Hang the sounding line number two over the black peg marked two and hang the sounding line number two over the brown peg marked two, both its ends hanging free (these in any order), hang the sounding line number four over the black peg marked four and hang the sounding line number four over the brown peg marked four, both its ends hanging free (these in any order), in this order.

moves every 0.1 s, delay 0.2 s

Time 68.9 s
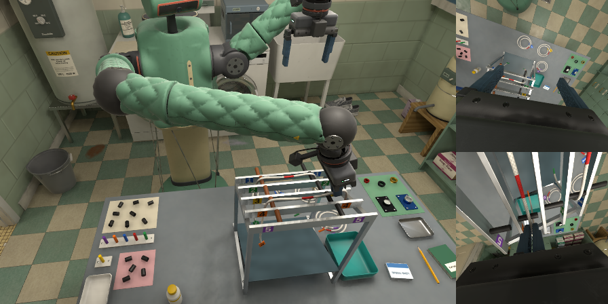C542 R569635361530595503489500599004e432582401 L556584437500600500598500519110e602533555

hold
hold
hold
hold
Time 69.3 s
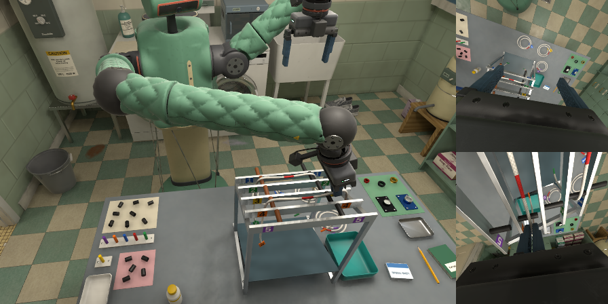C542 R569635361530595503489500599004e432582401 L556584437500600500598500519110e602533555

hold
hold
hold
hold
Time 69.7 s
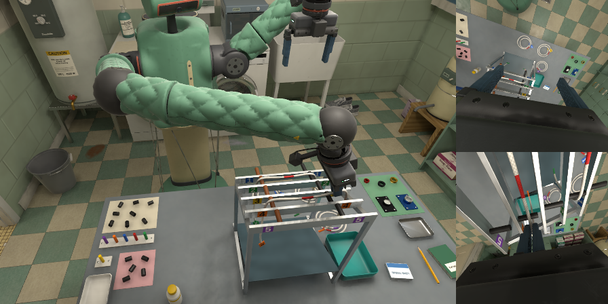C542 R569635361530595503489500599004e432582401 L556584437500600500598500519110e602533555

hold
hold
hold
hold
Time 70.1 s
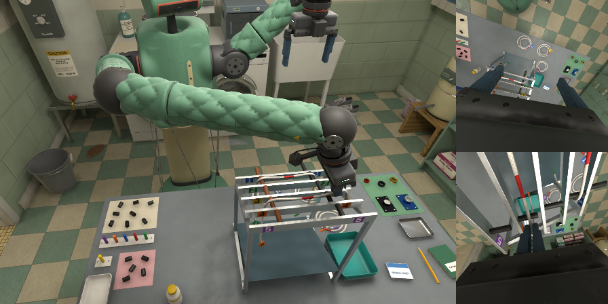C542 R569635361530595503489500599004e432582401 L556584437500600500598500519110e602533555

hold
R499498501500500500510
hold
hold
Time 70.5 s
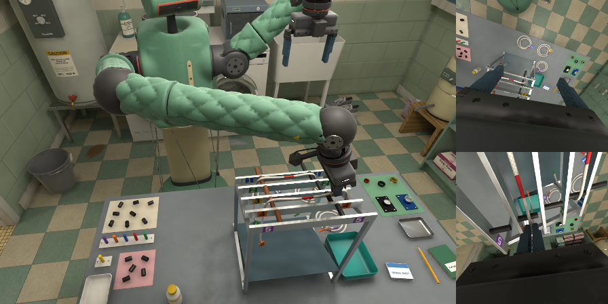C542 R569635361530595503489500599004e432582401 L556584437500600500598500519110e602533555

hold
hold
R497496501
R496492501
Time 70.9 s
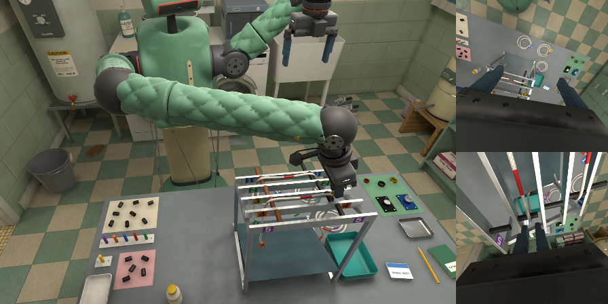C542 R570635361530595503489500599014e433582401 L556584437500600500598500519110e602533555

R494484500
R492476500500500500504
R488469502e501492504
R486465505500500500515e497488505
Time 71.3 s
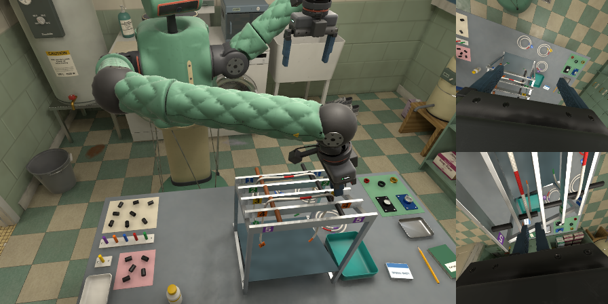C542 R568632360530595503489500599014e432581401 L556584437500600500598500519110e602533555

R483463510e493486504
R480465517500500500515e488486502
R478466523e484484502
R476467526500500500512e482483503
